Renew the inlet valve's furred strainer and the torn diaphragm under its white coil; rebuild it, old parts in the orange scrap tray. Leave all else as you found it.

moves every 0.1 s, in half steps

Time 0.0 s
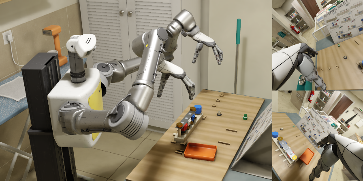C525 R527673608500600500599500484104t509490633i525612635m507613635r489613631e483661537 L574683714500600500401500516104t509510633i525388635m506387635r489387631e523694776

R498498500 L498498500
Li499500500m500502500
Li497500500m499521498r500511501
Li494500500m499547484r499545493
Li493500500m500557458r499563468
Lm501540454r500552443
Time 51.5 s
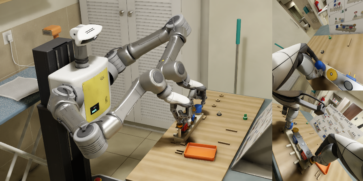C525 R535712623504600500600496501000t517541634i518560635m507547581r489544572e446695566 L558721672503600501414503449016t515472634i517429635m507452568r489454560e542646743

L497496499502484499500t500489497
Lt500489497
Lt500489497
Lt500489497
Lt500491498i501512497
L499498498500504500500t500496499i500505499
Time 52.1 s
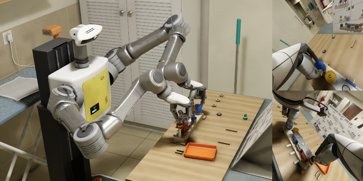C525 R535712623504600500600496501000t517541634i518560635m507547581r489544572e446695566 L558721672503600502418504443016t515472634i517428635m507452568r489454560e541644740

L499498498500510500500t500501500i500499500
L497496499500530500500
L498498501500552500500t500501500i501500500
L499498503498578501500t500501500i501500500e515512574
L499498503498596501500t500502500i501499500
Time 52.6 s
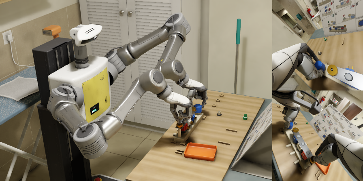C525 R535712623504600501600496501000t517541634i518560635m507547581r489544572e446695566 L558721671503600502403504475020t515474634i517425636m507452568r489454560e543645749

L499498503497606499500t499505500i500496500m500501502r500501502
Rt500499501 L499500503497608499500i499495500m500501506r500501506e510538618
L500500504498608501500m500500506r500503507
L499498503498608501500m500500507r500502507
L499498503498608501500m499500506r500501505e493526584
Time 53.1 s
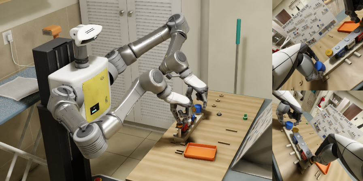C525 R535712623504600500600496501000t517541635i518560635m507547581r489544572e446695566 L558721671503600499423503564026t514479634i516420636m507453575r489457568e545653777

L502498504498606501500
L501498502496598502500m500500503r500500502
L503498501497590503500
L502498499499586503500m500500501e521544493
L499496498499590503500e539580479
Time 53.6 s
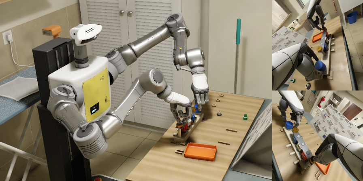C525 R535712623504600500600496501000t517541635i518560635m507547581r489544572e446695566 L558721671501600497498503600027t514479634i516420636m507453580r489457571e544657784

L498498501499598503500
L497498499499606503500
Rt500499500 L495498498501610502500
L495498498502610504500e530544389
L496498500503606503500
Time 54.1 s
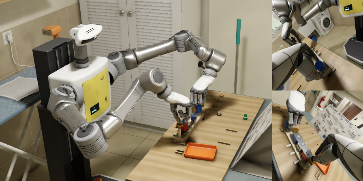C525 R535712623504600500600496501000t517541635i518560635m507547581r489544572e446695566 L558721672498600497578503563027t514479634i516420636m507453580r489457571e553674768

L496496500503594503500
L496498500503578501500e505518406
L497500499503556501500e497498429
L497498499503534501500
L496496502503516501500
